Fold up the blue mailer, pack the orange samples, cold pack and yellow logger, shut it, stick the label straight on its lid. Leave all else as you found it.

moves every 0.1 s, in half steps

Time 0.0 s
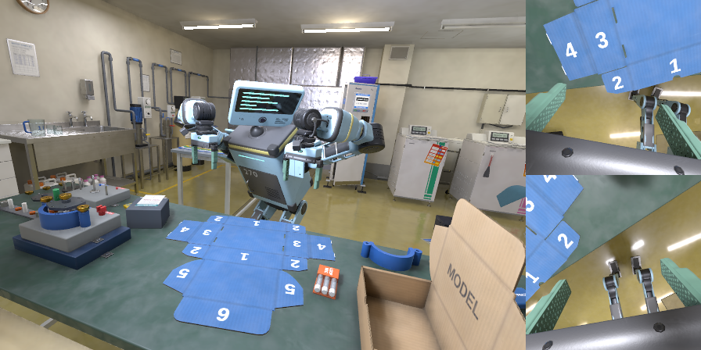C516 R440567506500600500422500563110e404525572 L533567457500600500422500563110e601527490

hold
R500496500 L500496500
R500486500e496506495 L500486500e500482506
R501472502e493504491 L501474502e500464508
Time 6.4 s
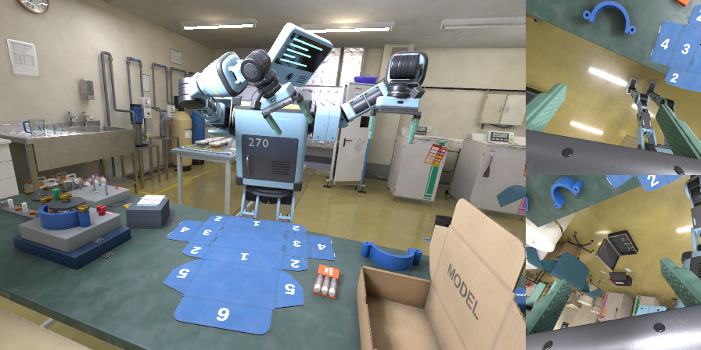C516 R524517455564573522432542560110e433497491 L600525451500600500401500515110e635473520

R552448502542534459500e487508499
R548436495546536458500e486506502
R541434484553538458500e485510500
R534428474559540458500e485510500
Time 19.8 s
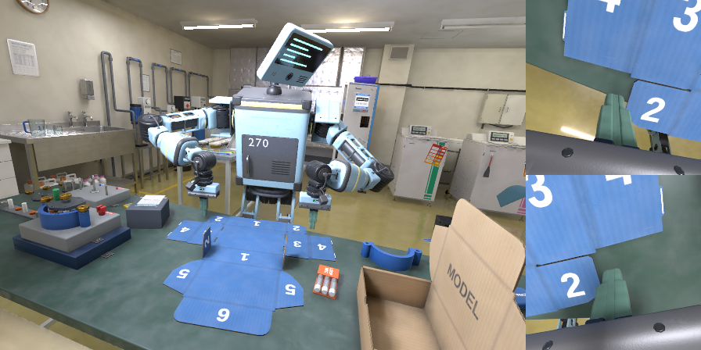C516 R445611482501600500401501515000e383533520 L549612465500600500401500515000e618567497

hold
hold
R506512498e507500490 L496510499
R510522497 L492522500
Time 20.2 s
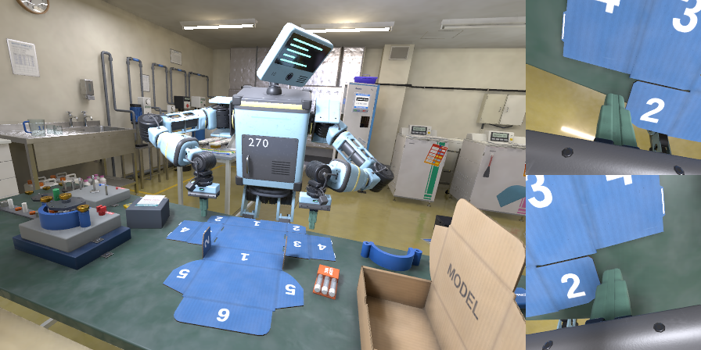C516 R445612482501600500401501515000e383533519 L549612465500600500401500515000e618567497

R508520498501500502500 L492522500
R506512498 L494512500
R508506500 L492506502
R512504499 L490502503
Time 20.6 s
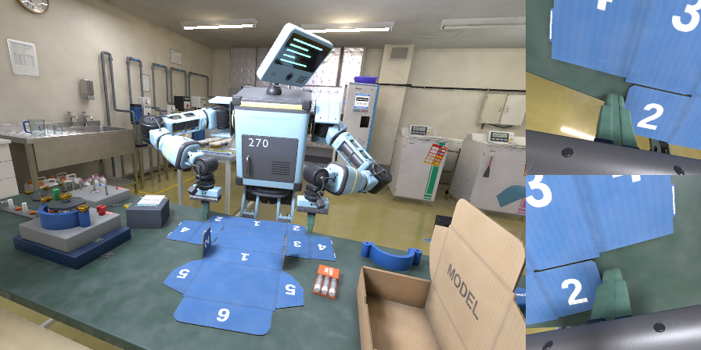C516 R447614481499600500401499515000e385534517 L547615465500600500401501515000e617569497

R512500499 L492496500
R510492499 L496490499
R508476500 L496476499
R510464499 L490464503e496484487
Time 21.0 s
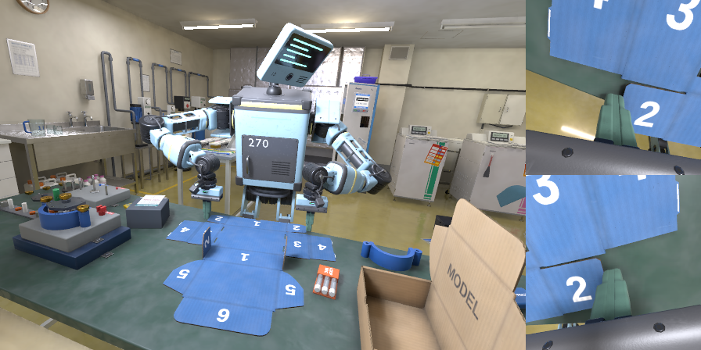C516 R448612481499600500401499515000e385534516 L546613465501600500401501515000e616569496

R514460498 L484458502e496476478
R516462498 L484462502e497472476
R506482498 L494484502e504482486
R492506500 L508506500
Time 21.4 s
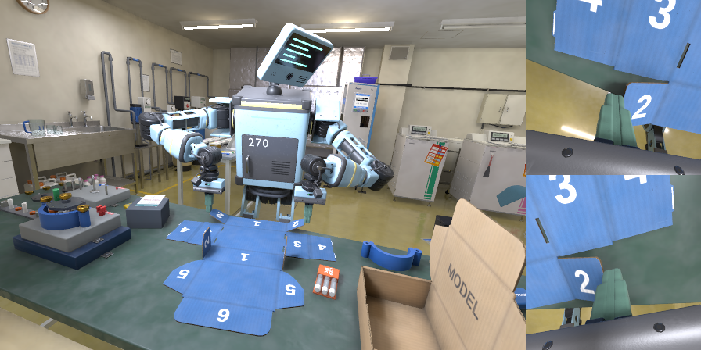C516 R450606481499600500401499515000e385530516 L544606466501600500401501515000e615564492

R484534502 L516534498
R486548502 L515548496
R496540501 L504540499
R508516500 L492514500
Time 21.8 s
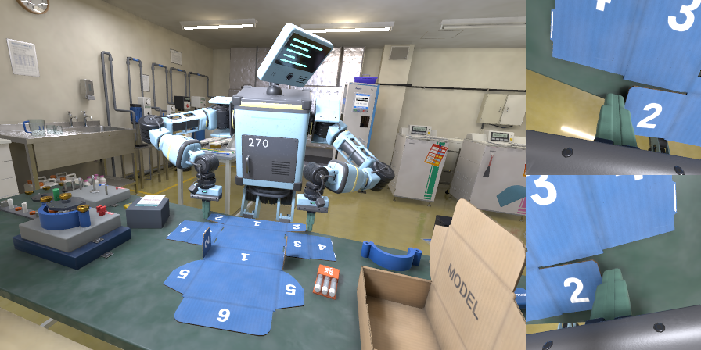C516 R448614481500600500401500515000e385535517 L547614465500600500401500515000e617566495

R514486498 L487486504
R516466498e506480490 L484466502
R526454497 L473454506
R538454493499500498500 L462454507e477482469
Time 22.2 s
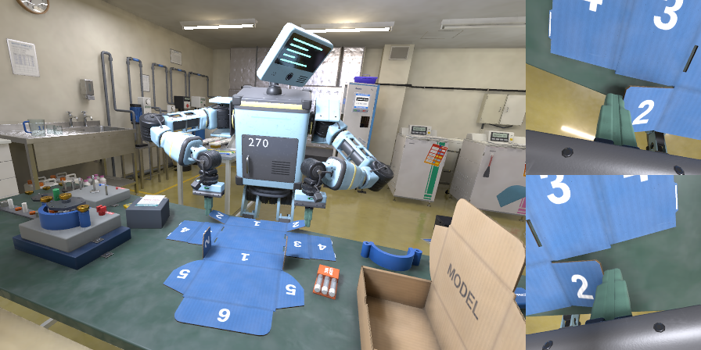C516 R450608481499600500401499515000e386531515 L544608466501600499401501515000e615565493

R548460493 L452460507e472472458
R558468492 L444468508e465468456
R564480490 L438480509e457476458
R559484489 L441486506501500502500e459476464
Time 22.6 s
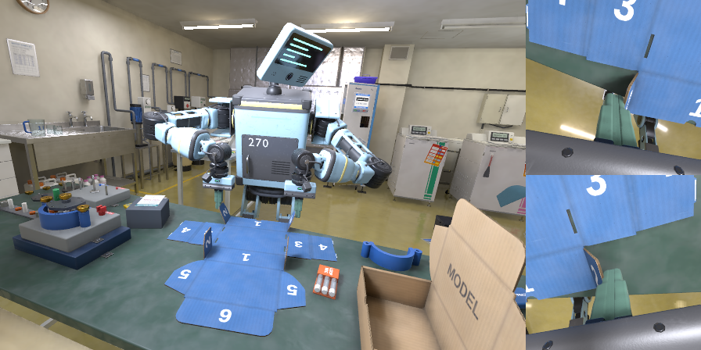C516 R461601479500600500401500515000e393529508 L533601467501600500401501515000e607559484

R556498492498500494500 L444500508502500508500e464490477
R554512493497500488500 L446514507501500512500e473508493
R548530495498500484500 L451530510502500516500
R542538494496500480500 L459538508501500518500
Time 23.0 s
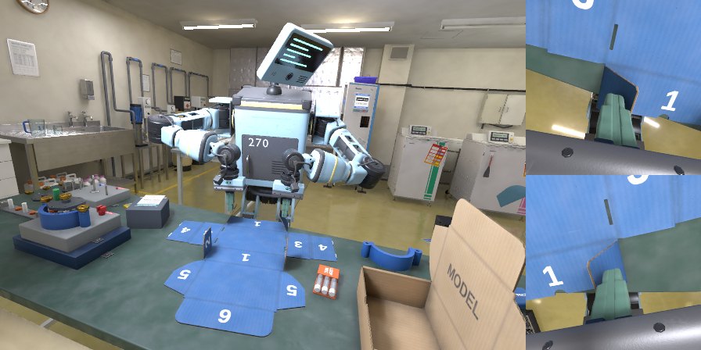C516 R472603477506600499401507515000e399533504 L522604469493600501401493515000e601560481

R530548496497500482500 L470546504503500518500
R520548496498500486500 L482546501502500514500
R510536499500500492500 L490534501500500508500
R504522501 L496522501
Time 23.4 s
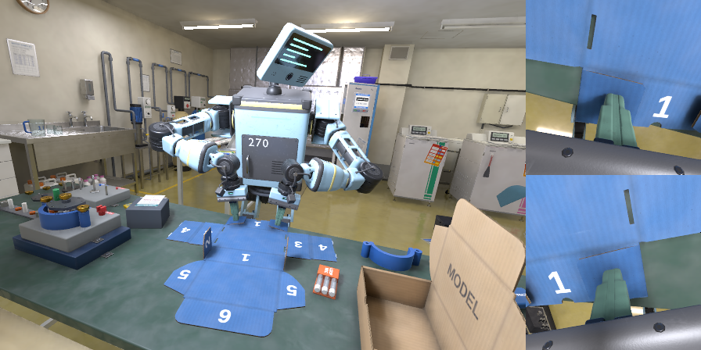C516 R477612477517599498403517515000e399540505 L517613470483599502403483515000e601565485

L500510500
R500508500
R500508500500500500500
R500504500 L500502500
R496484501 L504484499
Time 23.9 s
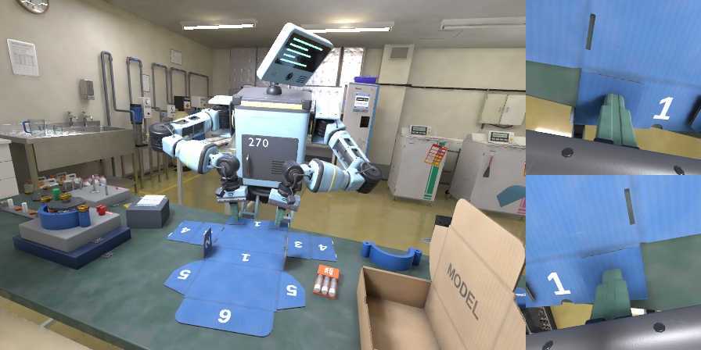C516 R477613477517598497403517515000e399540505 L517613470483599502403483515000e601565485

R488460501e488472501 L512460499
R473442501500500506500 L527442494498500494500
R458444506501500512500 L542444494499500488500
R440458509502500516500 L558456492499500484500
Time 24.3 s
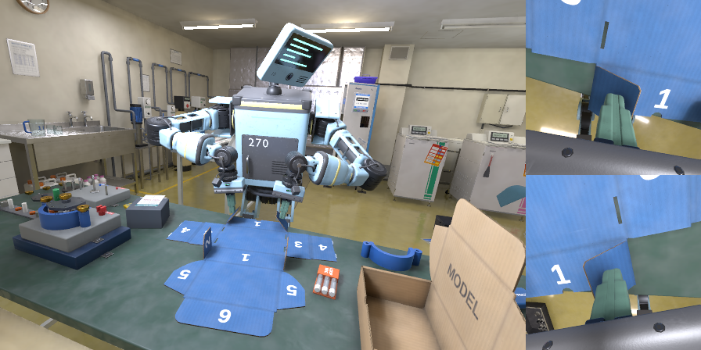C516 R472603478513599498402513515000e395533506 L522603469487599501402487515000e604560483

R432474501503500518534 L564470492498500484510
R437490460504500515500 L545474498495500489508
R455504413504500513540e520486482 L516476506495500495512
R483516388501500510540e551496459 L498476509494500500500
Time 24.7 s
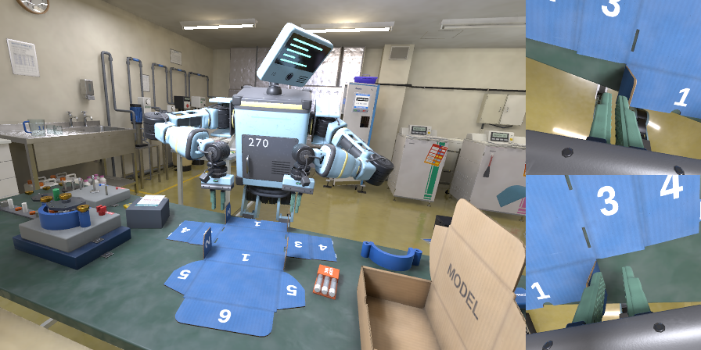C516 R459600470502600500401502515030e394529507 L531597469495600498401495515013e609556483

R512528387500500508540e572510446 L494478510494498500509
R526550407500500506500e578528451 L490486517495498497500e488494489
R528560430499500504500 L485492521495500495508e482494486
R518542460499500502500 L481496522495502495500e479488483
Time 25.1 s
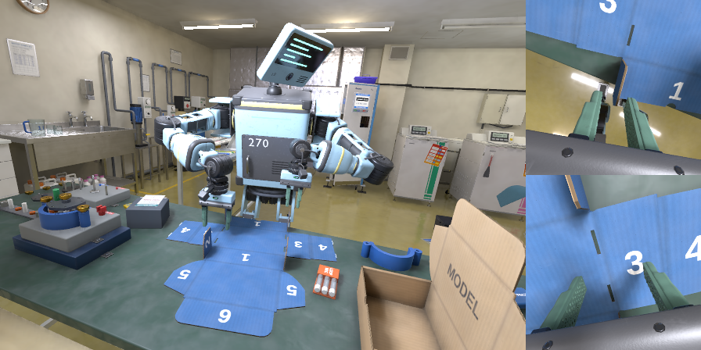C516 R463608449497600501401497515070e409533497 L529593472496600494401497515030e607554481

L483500519495500495500e481484483
L489500512e486486487
L497500505499500498500e495494495
L501502502
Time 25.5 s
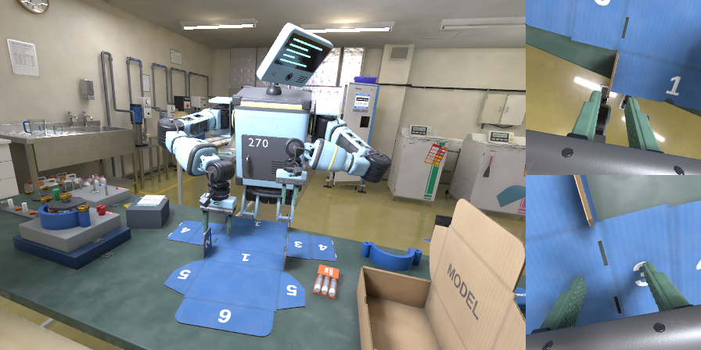C516 R463611447497600501401497515070e411534496 L527593475499600491401500515030e604552479

hold
hold
hold
R501512498 L501518498500500500497
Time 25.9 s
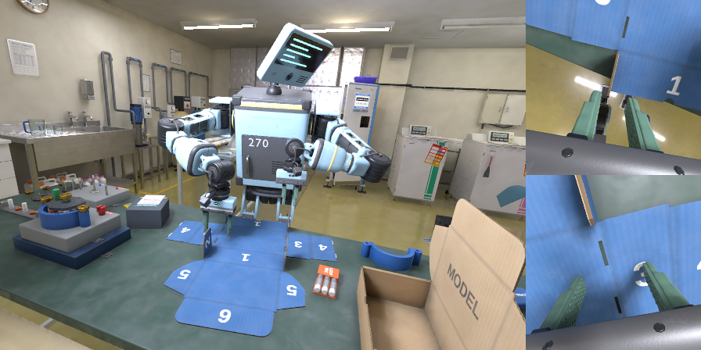C516 R463611447497600500401497515070e411534496 L527594475499600491401500515030e604552479

R505522495 L503536495
R503526497 L502544493500500500494
R502518499 L502538493500500500473
R498518501 L501524496
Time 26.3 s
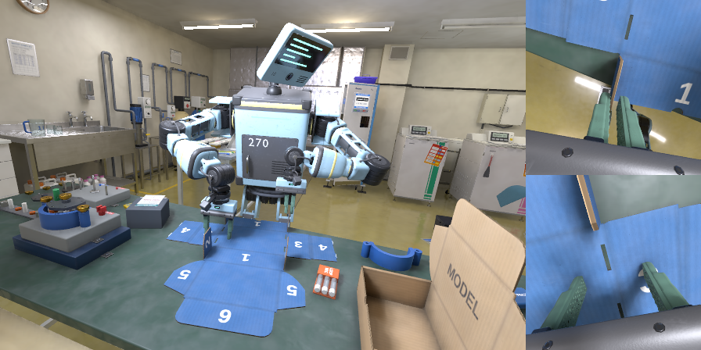C516 R464614447498600500401498515069e412536496 L527602474499600491401501515004e605555481

hold
R498516501 L499504498
L499502496504500501500
L499496488520500498500
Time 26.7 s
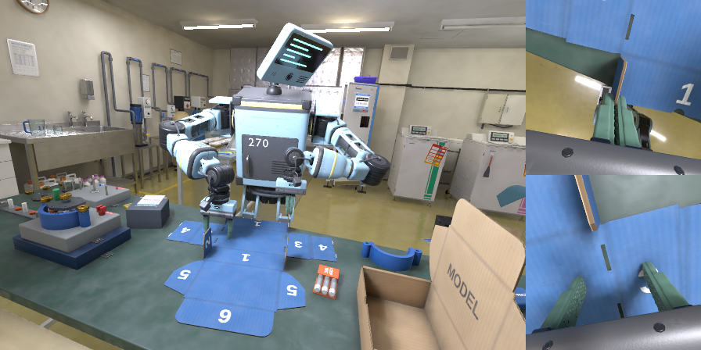C516 R464614447498600500401499515069e412537496 L528602473500600494401501515002e605556481

L498488478540500495500
L496486470550500494500
L495490466550500494500e461476474
L493494467550500492500e456462469
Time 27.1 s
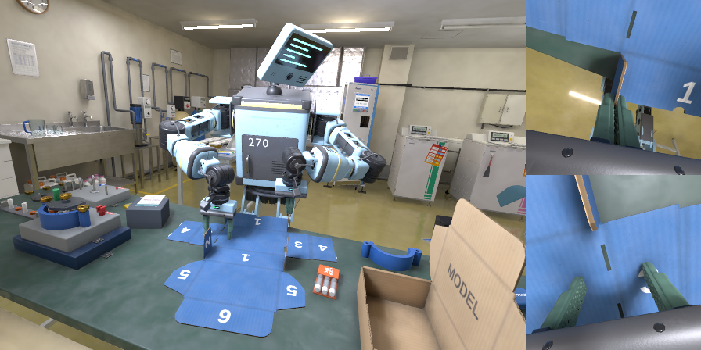C516 R464614447498600500401499515069e412537496 L527598468506595529401501516002e598552477

L492498465547500491500e445460468
L492502463547500491500e436464470
L492506463543500492500e428468475
L491510461526502495500e439472482
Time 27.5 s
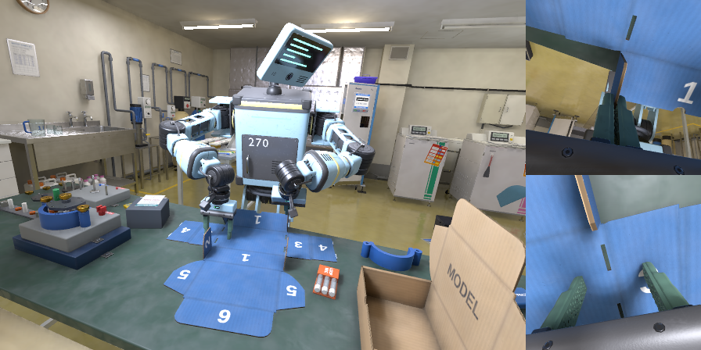C516 R464614447498600500401499515069e412537496 L526596462513578561402503518002e584544470

L490516459504504499500e455476488
L490522457494504500500e466478491
R498516501499500504500 L490526457490506503500e469486494
R498514501490498507500 L490530459489506505500
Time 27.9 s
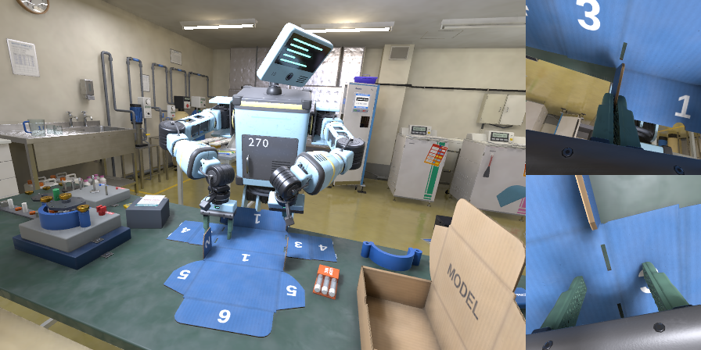C516 R464614447498600498401499515069e411537497 L524599454517579559403504522003e575539468

R498514499476498509500 L492530463490504507500
R498514499467500509500 L493532467488502508500
R498514499465500508500 L493536467486502508500
R498514499463498510500 L493540469486500510500
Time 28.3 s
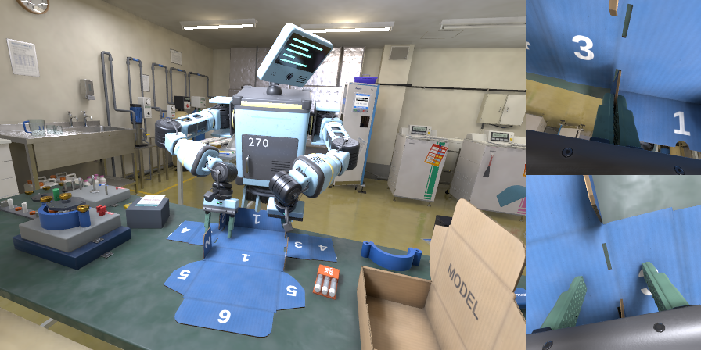C516 R464613447494596474401498515069e407536499 L523604448514583553403501524003e571540469

R498512499465498510500e491504505 L492538473486500510500
R498514499467498509500e495506504 L496526485490500507500
R498514499471500508500 L496516493495500504517
R498514499483500507500
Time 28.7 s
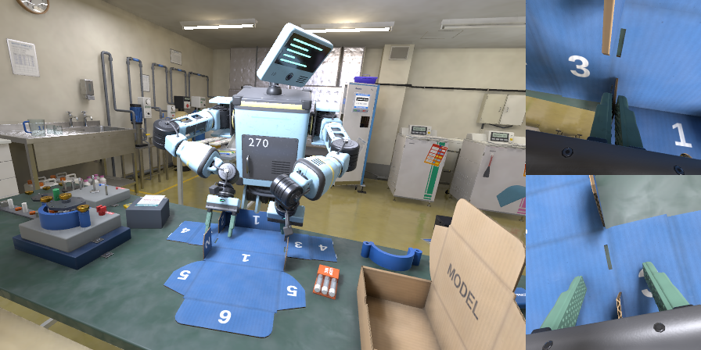C516 R464612446491587452401498515070e404537501 L522608445512586549403500523013e571541469

hold
L499498498
R498516499499500502500 L499492496496500501500
L496460472492498502500
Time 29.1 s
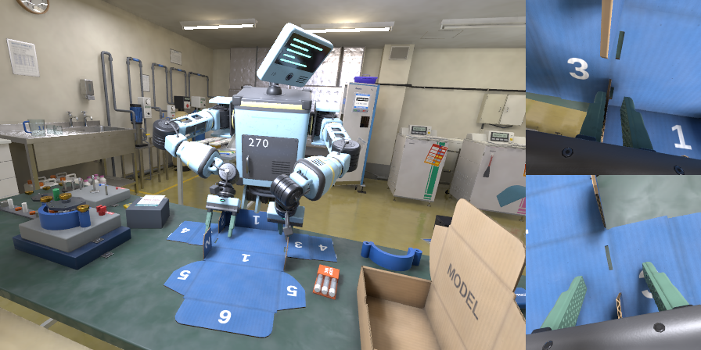C516 R464612446491587452401497514069e404537501 L522607444511587547403500523020e571541469

L494430448484494502509
L495426437470490504500
L498448434458488506507e540450493
L495466416454490507500e522458496
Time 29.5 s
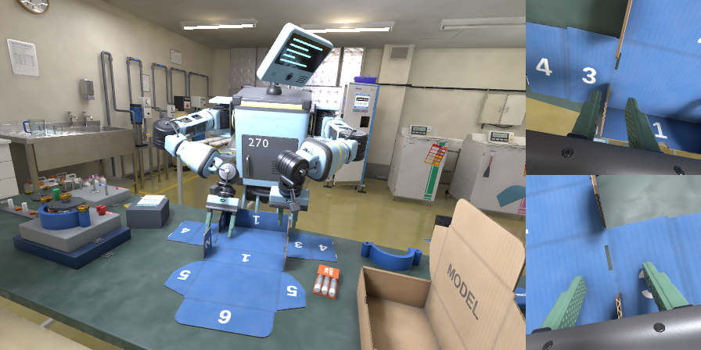C516 R464612446490587452401497514070e404537501 L521593431505597525401500516030e575532467

L489480395457494508500e489474497
L485500390462498507500e464492498
L486516400470500504500e452504499
L491518440484500501500
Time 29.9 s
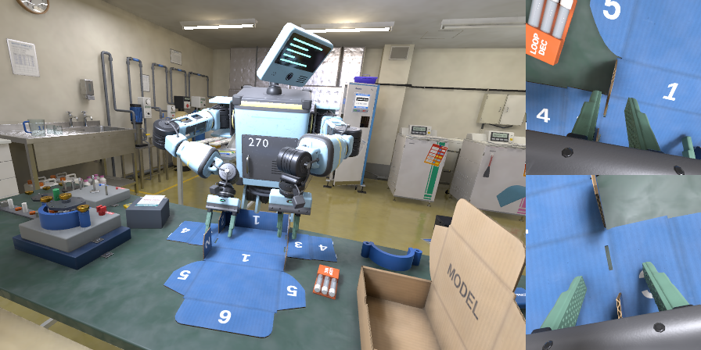C516 R464612446491587452401497514069e404536501 L518593410500600501401500514030e570529467

L497510476494500500500
hold
hold
hold
hold
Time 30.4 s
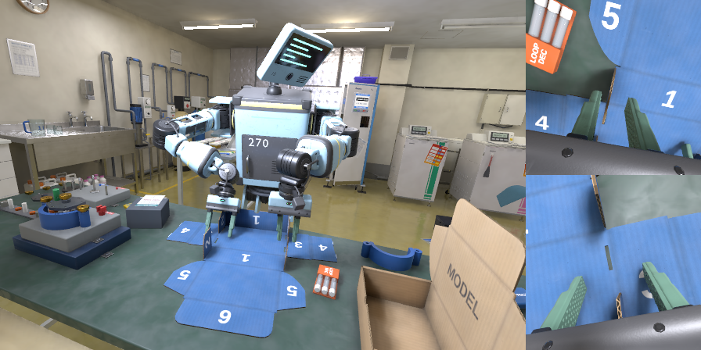C516 R464612446491587452401497514070e404536501 L518593409500600500401500515030e568529467

L498504499
L498506499
hold
hold
hold
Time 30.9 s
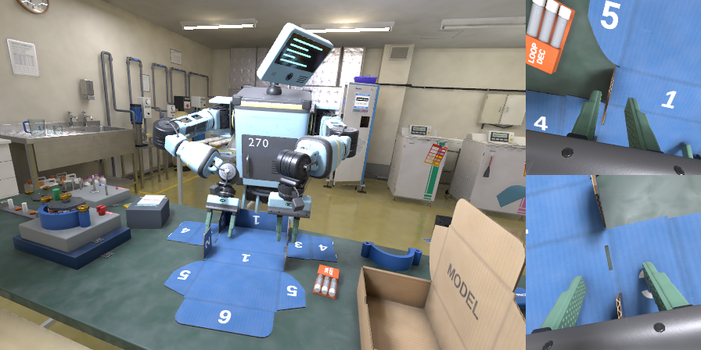C516 R464612446491587452401497514070e404536501 L518594409500600500401500515030e567529467

L499518498500500500497
L501536496500500500494
L501546496
L501540496500500500476
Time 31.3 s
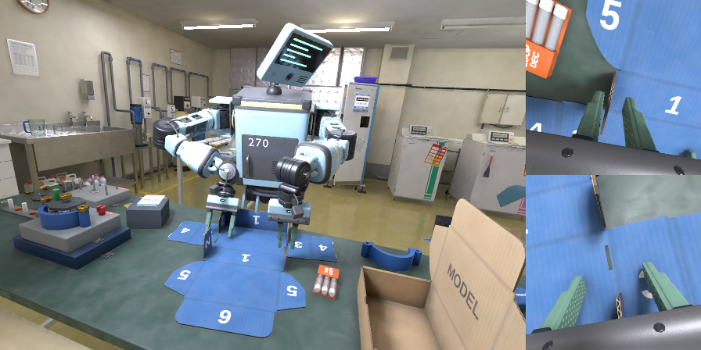C516 R464612446491587452401497514070e404536501 L518599408500600500401500515024e566533467

L499526498
L499510498
hold
L499504498498500501500
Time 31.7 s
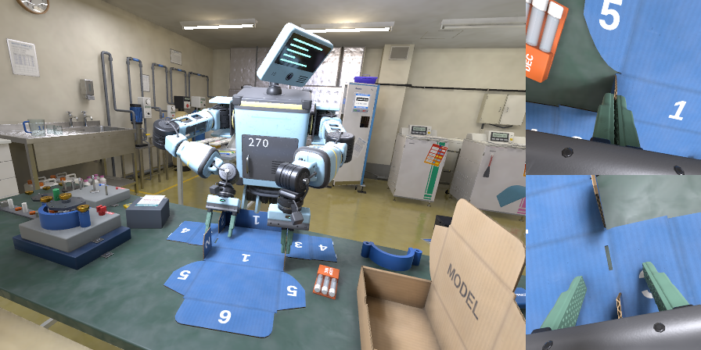C516 R464612446491587452401497514070e404536501 L518602408500600500401500515002e565534468

L501498502488500501500
L500494508476500503500
L501490512468500505500
L503490518462500507500e584480503
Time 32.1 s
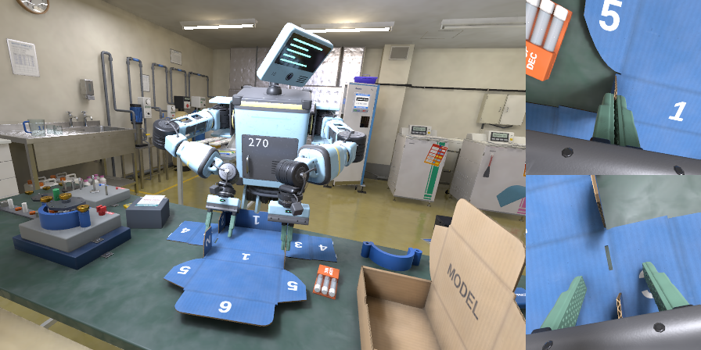C516 R464612446491587452401497514070e404536501 L518601410499599485401501514002e577533467

L505490524456500506500
L504492528453500503500
L502496530454498500500
L499500532453494497500
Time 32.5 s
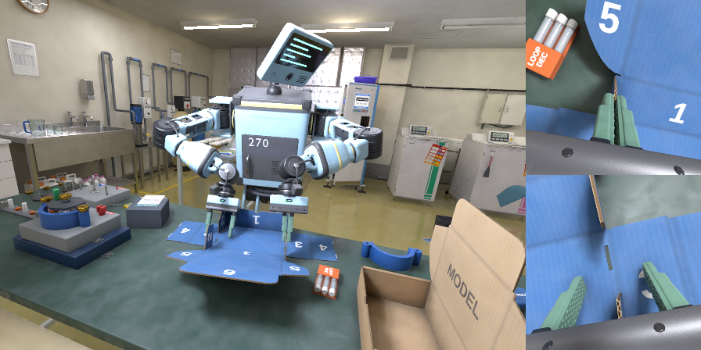C516 R464613446491587452401497514070e404536501 L519597415496588452401503513002e590529469

L497506532452492493500
L497510532454490492500
L497514532457488494500e472530497
L497518534472484496500
